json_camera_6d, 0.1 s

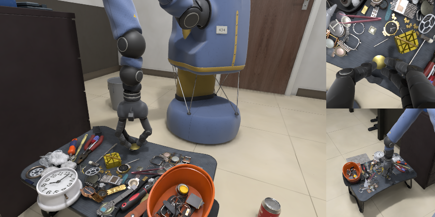R -114 129 718, -3 92 39, -100 -2 -3, 14, tips 0 -21 176, 15 19 177, -15 12 178. Camera 717, 3 -91 -40
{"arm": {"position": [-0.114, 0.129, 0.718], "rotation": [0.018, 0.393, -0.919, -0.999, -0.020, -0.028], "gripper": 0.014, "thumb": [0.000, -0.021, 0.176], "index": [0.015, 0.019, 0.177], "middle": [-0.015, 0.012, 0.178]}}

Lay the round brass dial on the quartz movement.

{"arm": {"position": [-0.125, 0.131, 0.735], "rotation": [0.017, 0.397, -0.918, -0.999, -0.024, -0.029], "gripper": 0.000, "thumb": [0.000, -0.018, 0.175], "index": [0.015, 0.017, 0.177], "middle": [-0.015, 0.009, 0.177]}}
